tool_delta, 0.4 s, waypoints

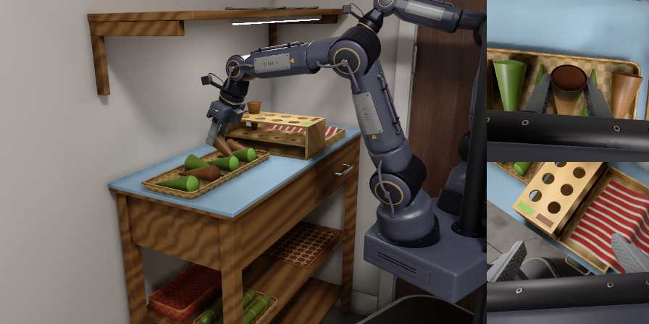R 294 161 1456, -58 81 -7, -11 0 99, 110. L -86 337 1276, -37 90 22, 53 0 85, 40. Base. Camera 412, -1 30 95, 100 2 0

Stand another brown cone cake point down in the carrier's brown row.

R500500500500500501500 L524527434488546510499 B500500500
